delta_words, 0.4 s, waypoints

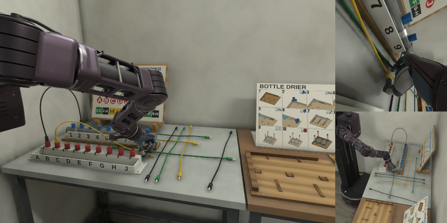R -80 415 816, 37 91 -17, 41 0 91, 11, tips 14 23 90, 14 56 91, 5 37 62, -9 34 55, -18 33 50. Base. Camera 420, 0 27 96, 100 1 0

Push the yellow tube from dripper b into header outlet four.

R down 6 near 1 tipaway 0 open 1t500500500i500500500m500500500r500500500l500500500 B500500500
